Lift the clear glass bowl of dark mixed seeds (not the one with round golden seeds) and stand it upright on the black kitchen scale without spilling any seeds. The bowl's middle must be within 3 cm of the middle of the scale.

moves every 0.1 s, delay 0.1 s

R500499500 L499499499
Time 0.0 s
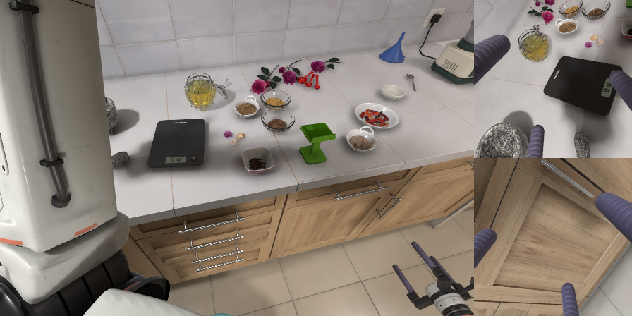C548 R641695319497529596598517498116e641600196 L418572372567545559561513422116e457495313

L504501500
R499499499 L511503502499500500500
R499499499 L523506504497500500500
L535508506495500501500e536507500
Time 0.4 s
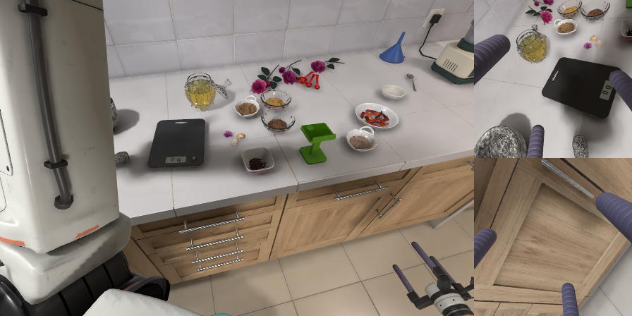C548 R641695319497529596598517498116e641600196 L423573373567546558561511422116e462495312

L530507505496500501500e529505497
L513503502498500500500e507497492
L500500499e492491489
Le489490487
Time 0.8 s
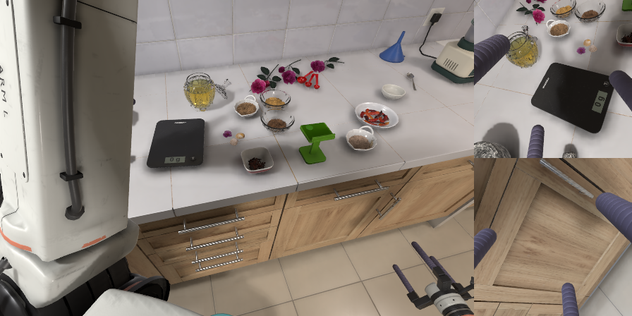C548 R641695319497529596598518498116e641600196 L431575374566549556561508421116e467494309

Le489491487
Le490492487
L510502502499500500460
L530508506496500501460e528505498
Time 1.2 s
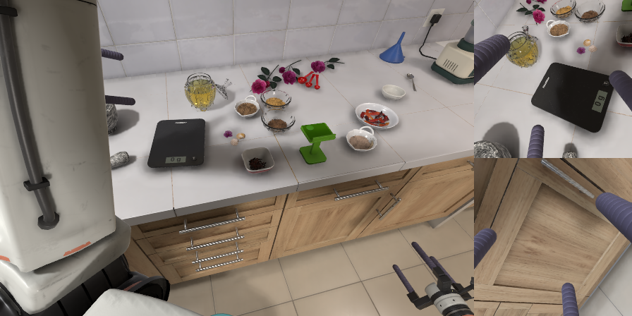C548 R641695319497529596598517498116e641600196 L433576375567549556561508421112e464491304

L547512509493500501460e544510498
L553514510493500501460e544511495
L551514509493500501460e537508490
L549514509493500500481e533508488
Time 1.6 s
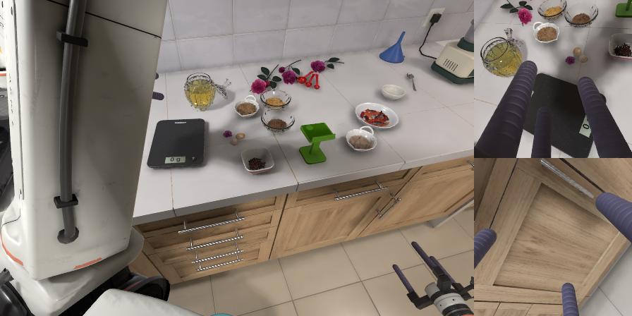C548 R641695319497529596598518498116e641600196 L454582380565556550561500420033e482495301

L549515509493500500500
L549516510493500500500e522505486
L550516510493500500500e508497484
L549515510493500501500e499493486
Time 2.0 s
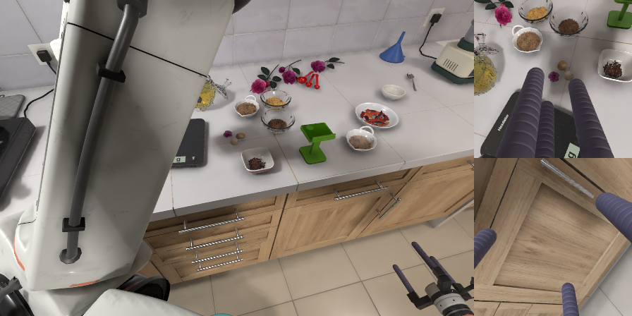C548 R641695319497529596598518498116e641600196 L474589384565562544561493421032e490497297

L548515510494500501500e496494491
L549516510494500500500e497498498
L549518510493500500500e499501503
L548518510493499500500e496501509
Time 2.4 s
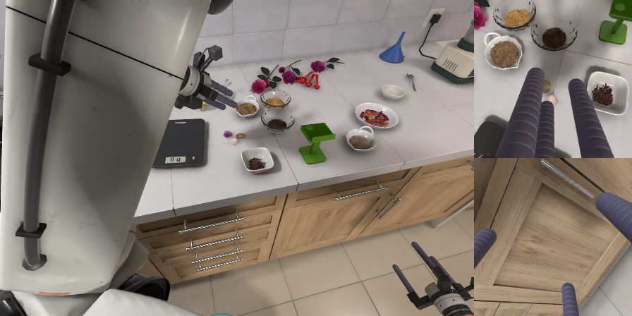C548 R641695319497529596598518498116e641600196 L497597388564567537561485422032e490496293

L548520510493499500500e492501514
L547521511494500500500e498506519
L543523510494500500500e500510523
L539525509494500500500e503513524
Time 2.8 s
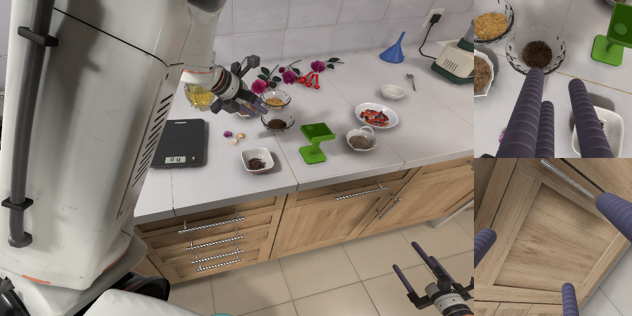C548 R641695319497529596598517498116e641600196 L518607393563571530561478424032e489497298

L530524507495500500500
L517519505497500500500
L507511502498500500500
L501504501
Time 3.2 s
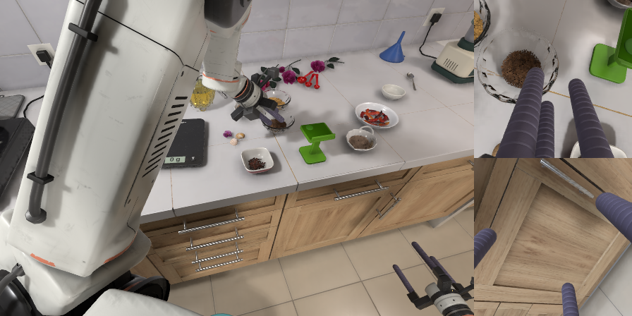C548 R641695319497529596598518498116e640600195 L530616395563574525561473426032e491502306

hold
hold
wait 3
L497498500
hold
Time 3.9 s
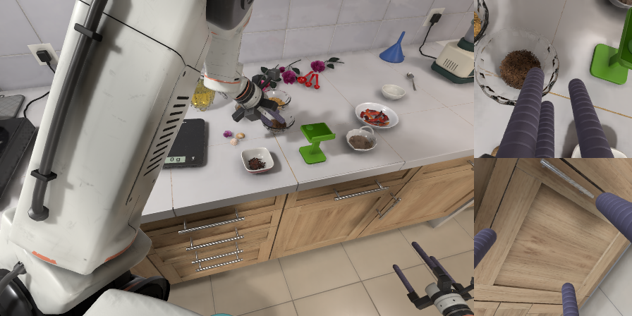C548 R641695319497529596598518498116e641600196 L530617395563574525561472426032e491503307

hold
hold
L499505499
L499512499
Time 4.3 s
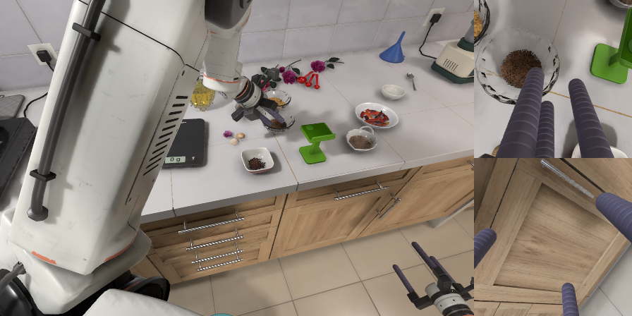C548 R641695319497529596598518498116e641600196 L530617395563574525561472426032e491503308

L500520500e506511512
L502524501e508514515
L506523502e508515515
L508518503e508513512
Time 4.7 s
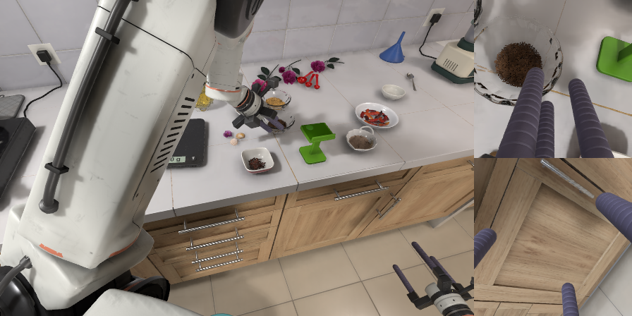C548 R641695319497529596598518498116e641600196 L531625396563574525561472426032e493507312

L508512503
L506508502
hold
L500500500
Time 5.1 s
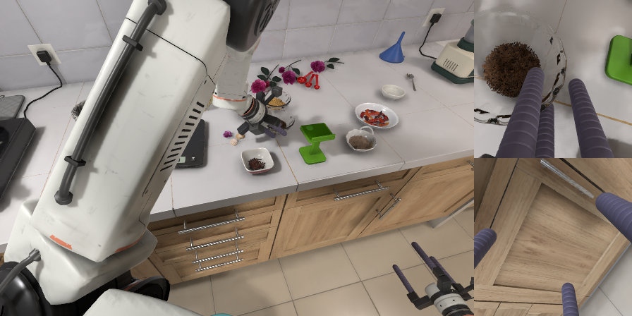C548 R641695319497529596598518498116e641600196 L534632397563574525561472426032e495511316

hold
L499499499500500500468
hold
hold
hold
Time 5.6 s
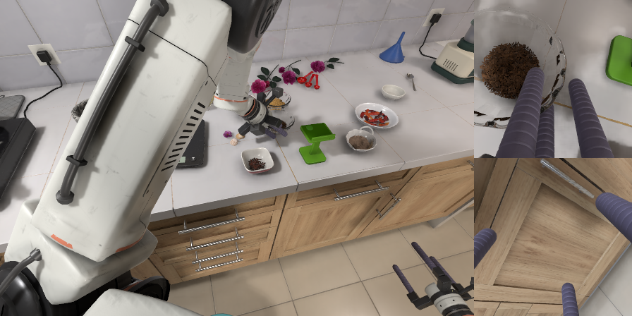C548 R641695319497529596598518498116e641600196 L535632397563574525561472426027e495511316

hold
hold
L499498500
L498493500
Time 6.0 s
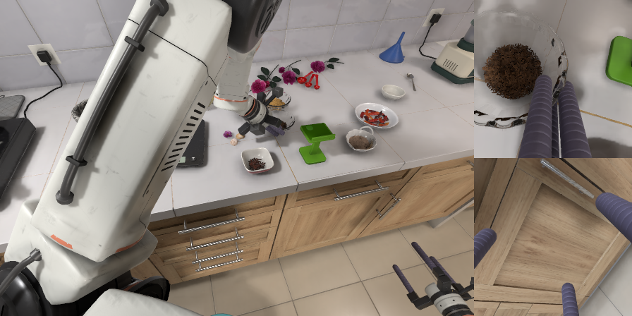C548 R641695319497529596598518498116e641600196 L535632397563574525561473426010e495511315

L497485499
L496477499e498491489
L493473498e497490487
L489473497e494488488
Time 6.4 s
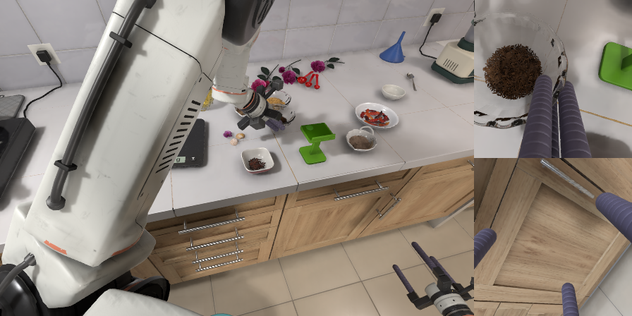C548 R641695319497529596598518498116e641600196 L534625397563574524561472426010e494508312

L488478498e494490491
L490485498
L493492499
hold
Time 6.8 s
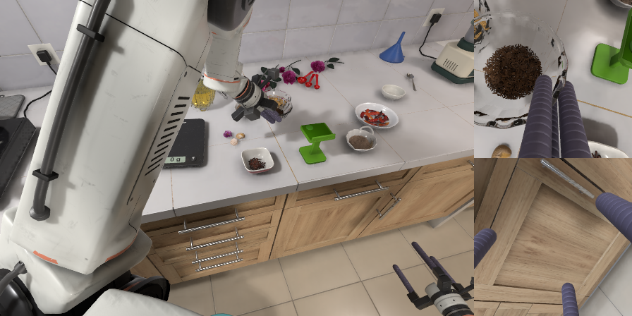C548 R641695319497529596598518498116e641600196 L529616396563574525561472426010e491503307

hold
hold
L498499499501500499500
hold
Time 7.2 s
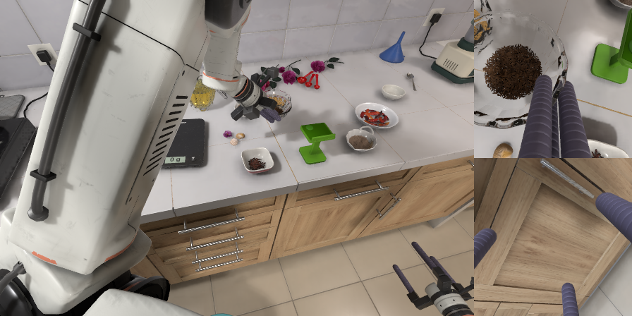C548 R641695319497529596598518498116e641600196 L529616396563574525561472426010e491503307

hold
hold
hold
hold
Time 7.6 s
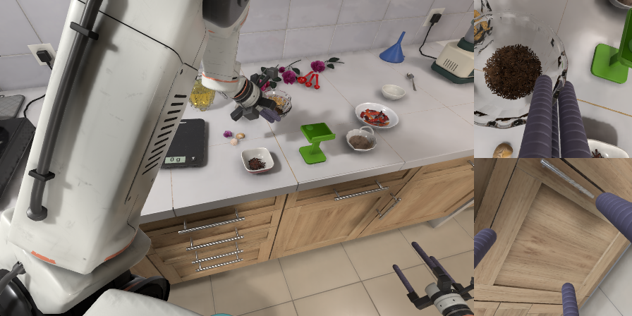C548 R641695319497529596598518498116e641600196 L529616396563573525561472426009e490503307

L494499499500499500500
L487499497500498500500
L477498495501496500500
L469497494501494500500e494494495
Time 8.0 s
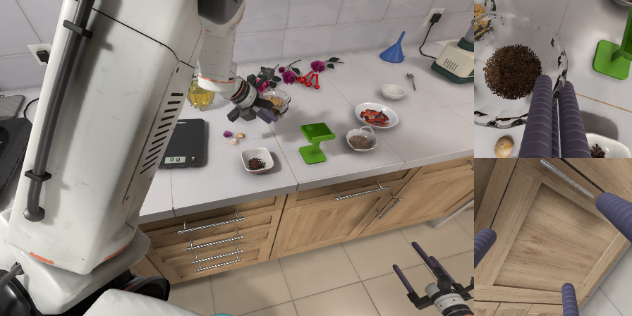C548 R641695319497529596598518498116e641600196 L525617395563574526563472427009e489502307

L460497491500493500500e492493495
L454498490500492500500e488492495
L450498490500491500500e486491496
L449499489500490500500e486492496
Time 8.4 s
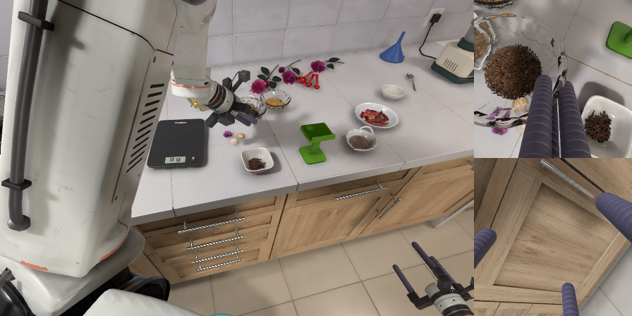C548 R641695319497529596598518498116e641600196 L508616391559573534571472435009e485498304

L449499488500491500500e485492496
L449498489500491500500e485493497
L448498489500491501500e485494498
L448499489500490501500e485495499
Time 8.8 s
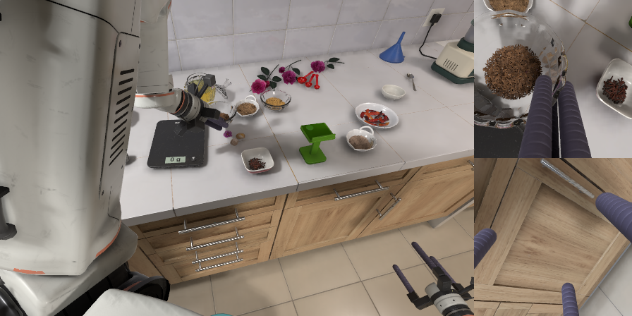C548 R641695319497529596598518498116e641600196 L483615386553573543581472448009e475493302

L449500489500490500500e485496501
L451502490500491500500e484498505
L458511492500492501500e486502512
L468518493500493501500e488506518
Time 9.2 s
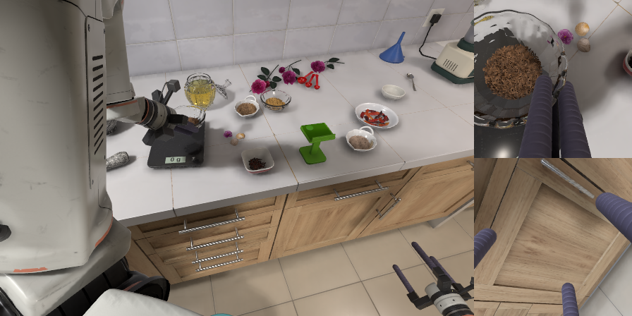C548 R641695319497529596598517498116e641600196 L462618381547573550587472459009e468492304

L480521496500495500500e491509521
L491520498
L496516499
L499510499
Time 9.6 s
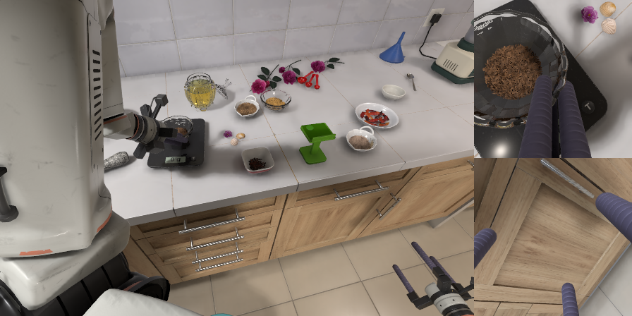C548 R641695319497529596598517498116e641600196 L457626380544573551589472463009e464495312

L499504499
hold
hold
hold
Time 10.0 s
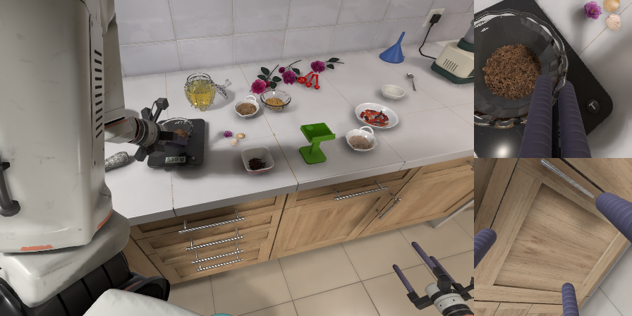C548 R641695319497529596598518498116e641600196 L457627380544573552589473463010e463496313

L500501499499499500522
hold
hold
L499500500499500499500
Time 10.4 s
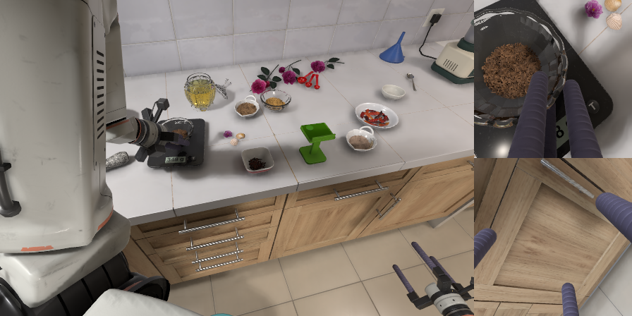C548 R641695319497529596598518498116e641600196 L457628380543574552589473464032e464496313

L499499500
hold
L498496497
L495492494
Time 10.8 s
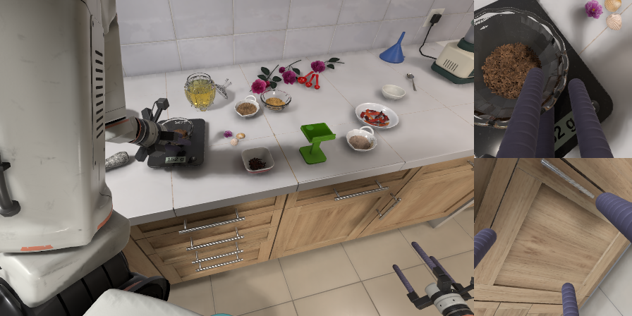C548 R641695319497529596598517498116e641600196 L457627380544574552589473464032e464495312

L490484489e501492486
L485475484e506489477
L484466481e521491472
L485458482e536496471
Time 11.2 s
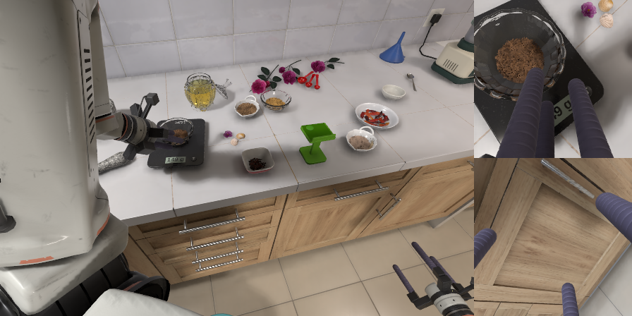C548 R641695319497529596598517498116e641600196 L451617374544573552589473464032e468491302

L488455485e531496468
L490458488e517494466
L491466491500501500528e508494472
L493476494e504496482
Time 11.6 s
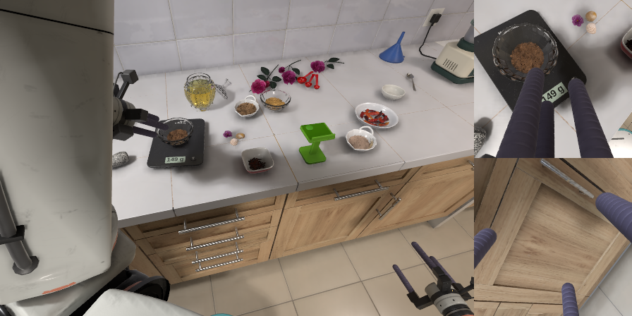C548 R641695319497529596598518498116e641600196 L447599368544574552589473463032e476489288

L495487497e502498491
L498495499
hold
hold
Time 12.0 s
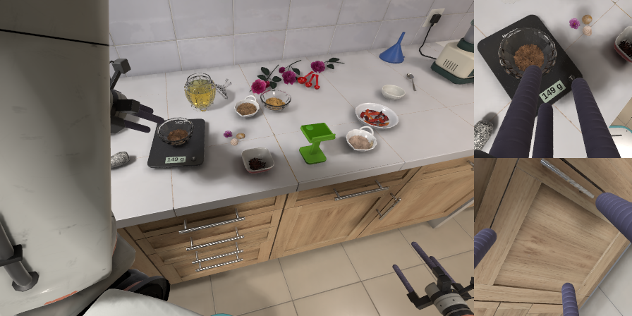C548 R641695319497529596598518498116e641600196 L446595367544574552589473463060e477488285

hold
L498500499
hold
hold
hold
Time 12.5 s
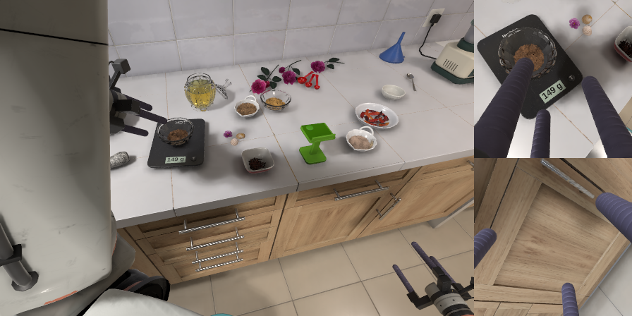C548 R641695319497529596598518498116e641600196 L446596367544574552589473463060e477488285

hold
hold
hold
hold
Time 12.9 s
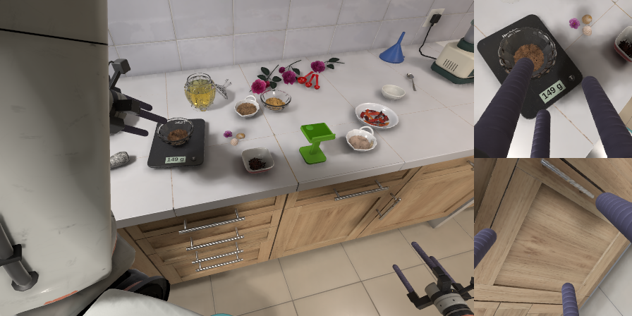C548 R641695319497529596598518498116e641600196 L446596367544574552589473463060e477488285

hold
hold
hold
hold
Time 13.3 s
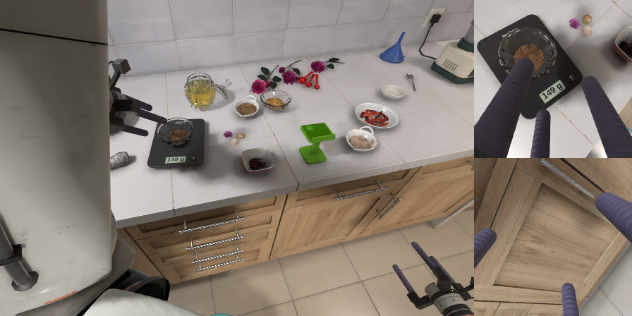C548 R641695319497529596598518498116e641600196 L446596367544574552589473463060e477488285

done
